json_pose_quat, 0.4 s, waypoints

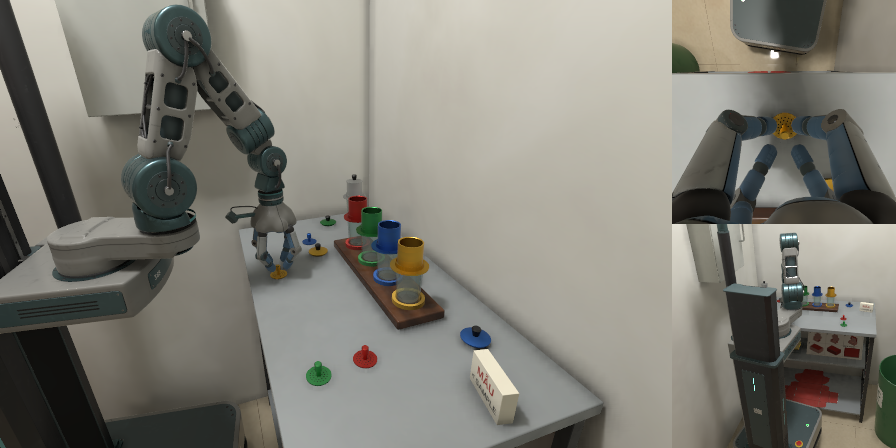R 429 87 43, 0 -1 -100, 60 80 -1, 33, tips 0 -26 158, 27 0 157, 0 27 157, -26 0 157. Camera 453 -749 486, 14 91 -39, 99 -17 -3
{"arm": {"position": [0.429, 0.087, 0.043], "rotation": [0.000, -0.314, -0.949, 0.004], "gripper": 0.033, "thumb": [0.000, -0.026, 0.158], "index": [0.027, 0.000, 0.157], "middle": [0.000, 0.027, 0.157], "ring": [-0.026, 0.000, 0.157]}}

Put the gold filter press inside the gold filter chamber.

{"arm": {"position": [0.429, 0.087, 0.033], "rotation": [-0.001, -0.310, -0.951, -0.002], "gripper": 0.027, "thumb": [0.000, -0.021, 0.156], "index": [0.021, 0.000, 0.156], "middle": [0.000, 0.022, 0.156], "ring": [-0.021, 0.000, 0.156]}}
